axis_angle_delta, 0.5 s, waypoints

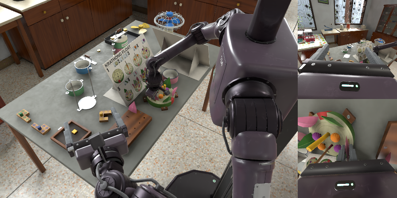R 392 -368 79, 4 -31 -95, 37 89 -28, 10. L 457 258 590, 57 -82 -7, -82 -58 0, 110. Base. Camera 246 594 1041, 13 -69 -71, -98 -19 0

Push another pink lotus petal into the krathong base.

right position: 0.0 0.0 -1.6; rotation: 0.31 -0.83 0.46 0.1; gripper: 0.0
left position: 0.0 0.0 0.0; rotation: 0.25 -0.96 -0.07 0.1
base: 0.0 0.0 0.0
